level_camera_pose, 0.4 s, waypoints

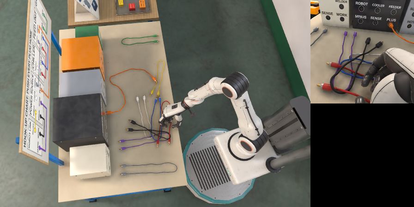R 137 1666 509, -5 88 -48, -99 0 10, 12, tips 24 43 155, 25 90 157, 9 62 105, -14 57 94, -30 56 85. Base. Camera 1683, 2 93 38, 100 -3 0
R534916377495588452401500510012t500500500i500500500m500500500r500500500l500500500 B500500500

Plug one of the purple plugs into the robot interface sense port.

R534922377495588453401500511012i499501500m500500499
